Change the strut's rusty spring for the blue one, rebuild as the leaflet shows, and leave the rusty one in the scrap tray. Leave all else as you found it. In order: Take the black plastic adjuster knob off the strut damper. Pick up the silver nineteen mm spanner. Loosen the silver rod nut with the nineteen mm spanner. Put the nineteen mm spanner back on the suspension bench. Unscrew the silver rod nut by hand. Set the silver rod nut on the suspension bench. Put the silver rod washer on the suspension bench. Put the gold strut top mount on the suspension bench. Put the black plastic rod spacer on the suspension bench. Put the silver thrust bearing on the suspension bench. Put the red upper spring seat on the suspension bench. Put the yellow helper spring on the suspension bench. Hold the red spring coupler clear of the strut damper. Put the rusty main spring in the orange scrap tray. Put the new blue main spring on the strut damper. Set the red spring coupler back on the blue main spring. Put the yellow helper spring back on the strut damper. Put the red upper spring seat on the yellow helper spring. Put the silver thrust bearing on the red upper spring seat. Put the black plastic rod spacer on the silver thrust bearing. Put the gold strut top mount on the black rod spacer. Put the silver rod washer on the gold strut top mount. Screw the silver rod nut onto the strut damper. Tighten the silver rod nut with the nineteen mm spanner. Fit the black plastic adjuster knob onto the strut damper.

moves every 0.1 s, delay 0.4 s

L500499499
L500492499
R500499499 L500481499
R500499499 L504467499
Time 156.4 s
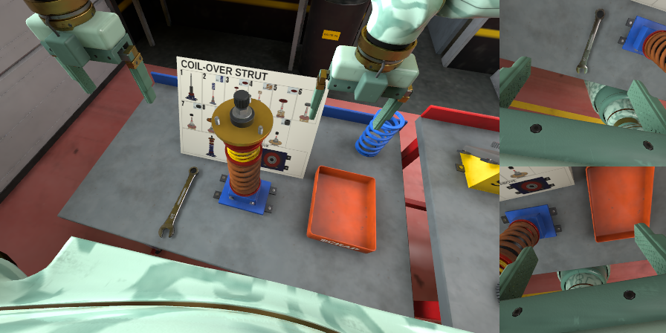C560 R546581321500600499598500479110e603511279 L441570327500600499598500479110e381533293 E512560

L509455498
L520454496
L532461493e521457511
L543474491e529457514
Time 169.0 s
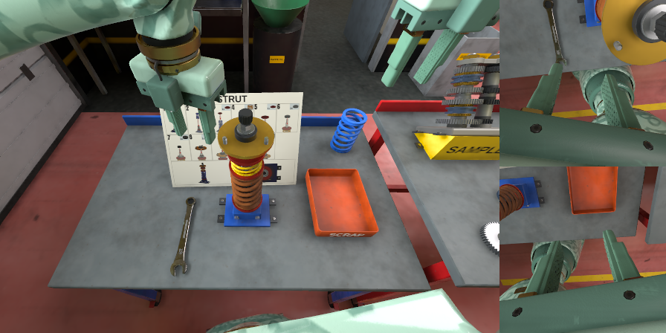C553 R555550327500600500599500514043e613507289 L476571316501600499589499455045e410532290 E490553

R441507498500504501500 L488532504500528500500
R442507499500504501500 L488531504500528500500e499539490
R445508499501504501500 L489530503500528500500e500539488
R450508499501504501500 L490529503501528500500e502535487
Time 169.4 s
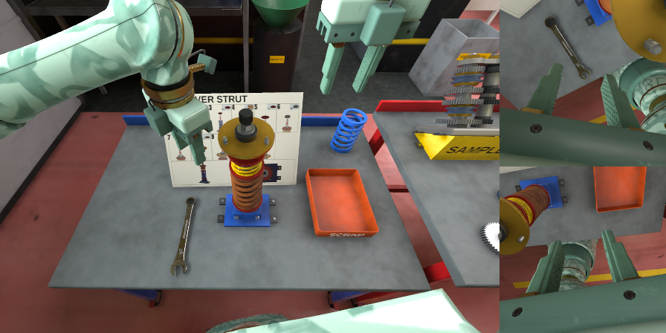C553 R534553326501600500600499509043e600503297 L471584318500600499568500426045e408544289 E490553

R462511499 L490528502501528501500e503532487
R477515499500502501500 L491527502500527501500e504531486
R490520500 L492526502500528500500e503528486
R497522501 L492525501501528500500e500521487
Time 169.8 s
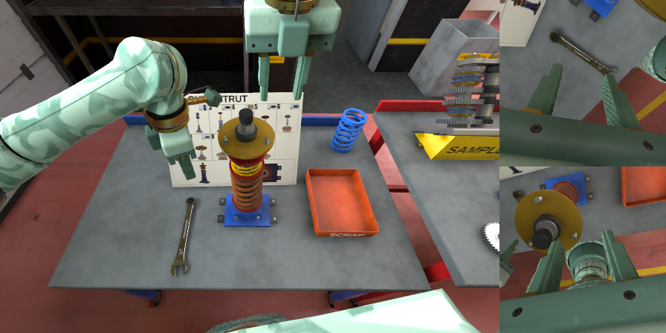C553 R510556326501600500600499503043e580499305 L466597320501600499532499405045e407561284 E490553

R500515500 L492524500501528500500
L493523500500528500500
L494522500500528500500
R500499499 L494521499501528500500
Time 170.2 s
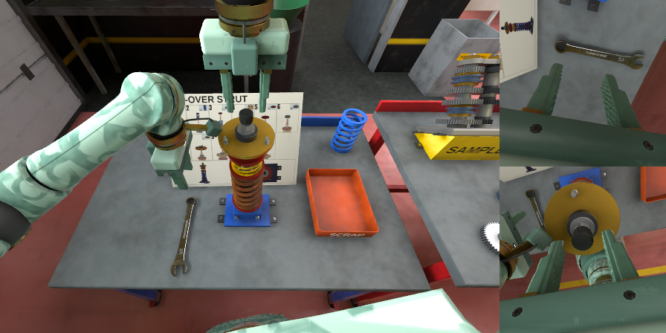C553 R499563326501600500600499500043e569502309 L462609321500600499491499400045e408574278 E490553

L494520499501528500500
L494519498501528500500e507518487
L495518498501528501500e507516487
L495518498500528501500e507514488
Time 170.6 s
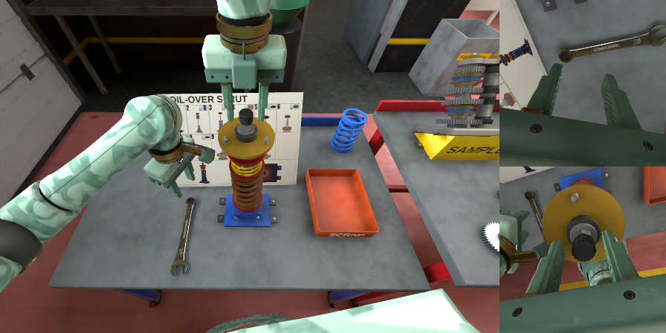C553 R499566326500600500600500500043e569504310 L459619321500600499452499412045e409582273 E490553

L494518499500528500500
L494519499500528500500
L495519498501528500500
L495518498501527500500
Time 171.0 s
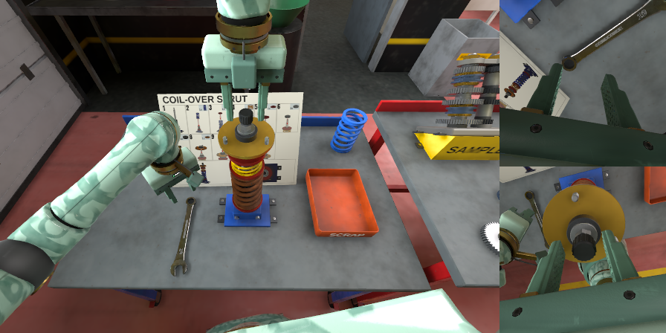C553 R499566326500600500600500500043e569504310 L456628321500600500421500439045e412590267 E490553

L496514499501522500500
L497510499500516500500
L498505499500509500500
hold
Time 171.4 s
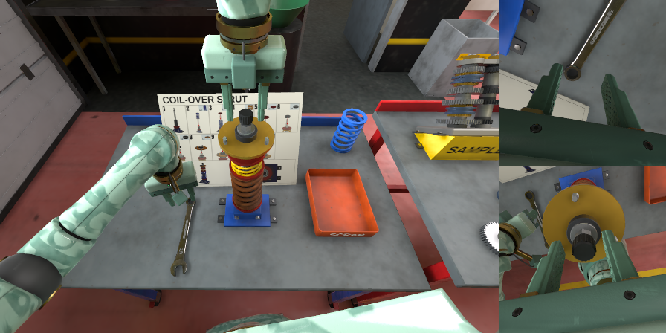C553 R499567326500600500600500500043e569504310 L454636320500600499403500476045e414594263 E490553

hold
hold
hold
R501500498 L500506493
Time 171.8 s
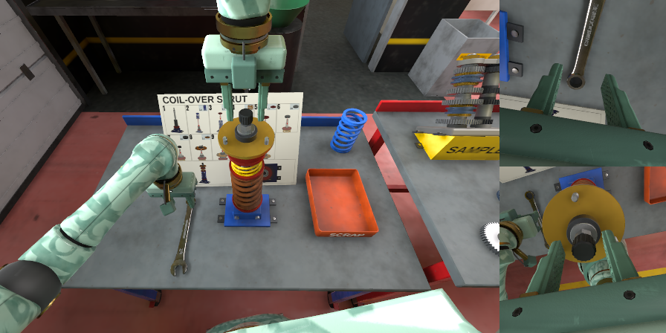C553 R499566326500600500600500500043e569504310 L452641320500600499400500501045e413595261 E490553

R501500497 L500514486
L499522477e497514477
R500499499500500500460 L499527472500501500500
R500499499500500500460 L499527475
R500499500501500500462 L499524482
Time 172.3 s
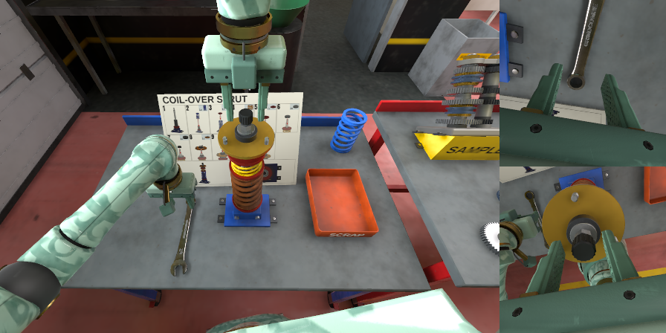C553 R499567326500600500600500500043e569504310 L452642319500600500400500501045e413596260 E490553

L500521489
L500518495
L500513499
L501509500
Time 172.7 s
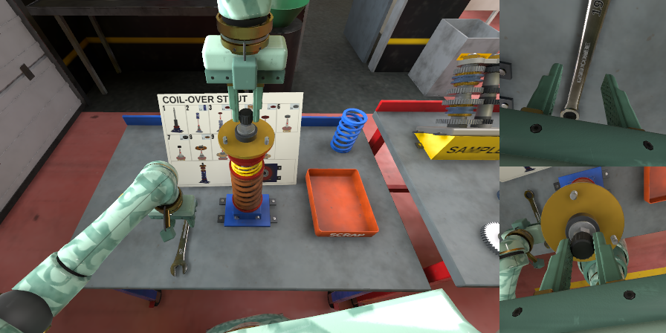C553 R499566325500600500600500499023e570504310 L452652309500600500400500502045e411601251 E490553

L501504500
R500499500
R500495499
R500490499
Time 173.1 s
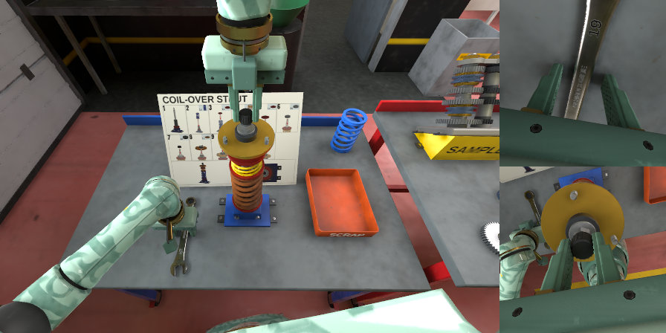C553 R499566325500600500600500500023e570503310 L452660306500600499400500502045e412602247 E490553

R500483499
R501481499
R504483498499499500500
R510488494499497500500
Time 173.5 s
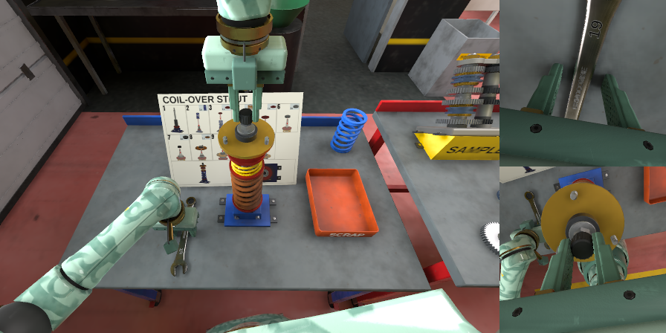C553 R499565325500600501600500500023e570502309 L452660306500600500400500502045e412603248 E490553

R521500487500494500500
R531512480500492500500
R538520476500491500500
R540524475499490499500
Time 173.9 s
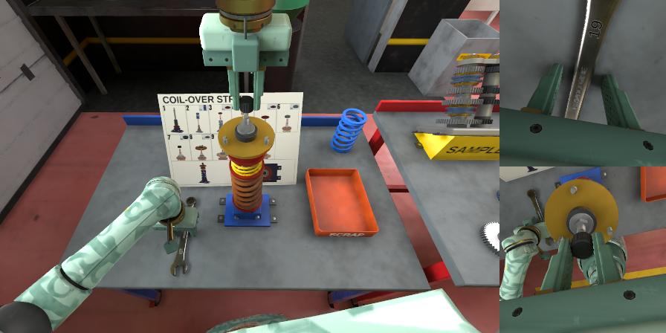C553 R500559325500600500600500500023e570499308 L452660307500600500400500502045e412603248 E490553

R538530476499489499500
R534536478499489499500
R528542482500489499500 L500503500
R522548486500488499500e521537502
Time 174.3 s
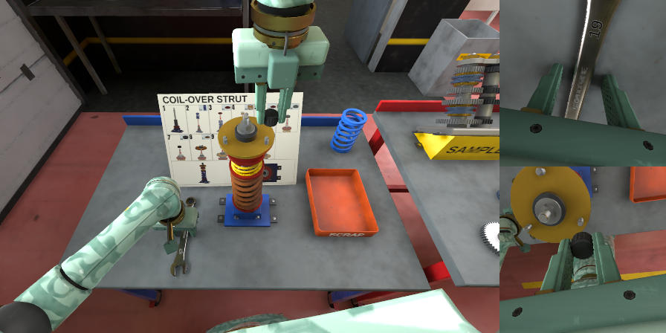C553 R511562317499600501599501511023e583502306 L452660307500600500400500502045e412602248 E490553

R516552490500487500500
R510553494500487500500
R506553497500488500500
R503554499500488500500
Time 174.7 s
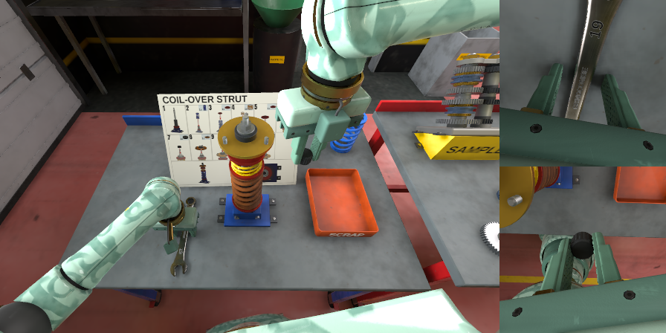C553 R526577308500600500596500527023e597512304 L452660307500600500400500502045e412603248 E490553

R501555500500489500500
R499554501501489500500
R498554502501489500500
R498555502501489500500
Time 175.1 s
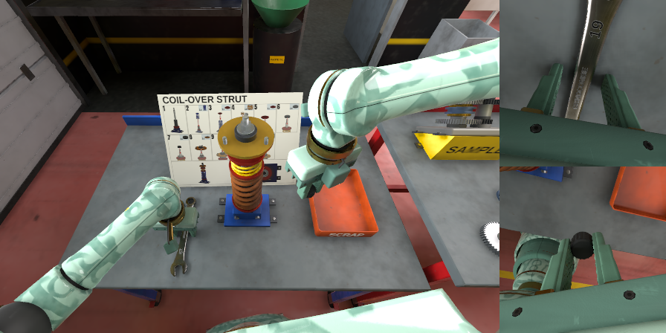C553 R531600305500600500590500544023e602529305 L452660307500600500400500502045e412603248 E490553

R498554502501490500500
R499554502500490500500
R499551502500492501500
R499546502501495501500
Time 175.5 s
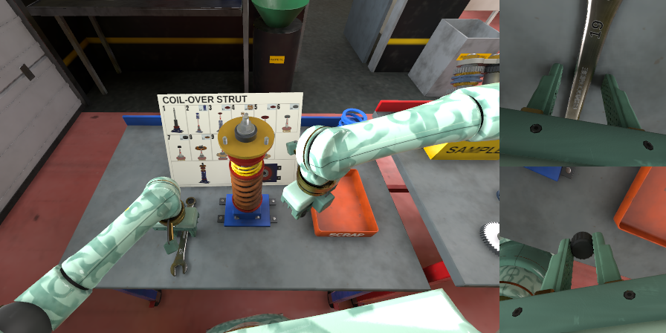C553 R531623305500600500581500559023e599545306 L452660307500600500400500502045e412603248 E490553

R499535502
R500526502
R500517501
R500512501
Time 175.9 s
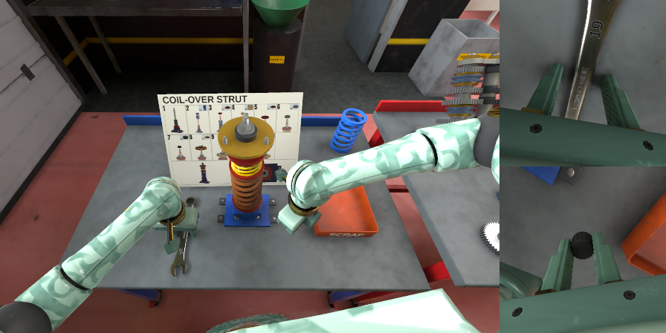C553 R530646305500600499572500569023e595559305 L452660307500600500400500502045e412603248 E490553

R499506501
hold
hold
R500500501
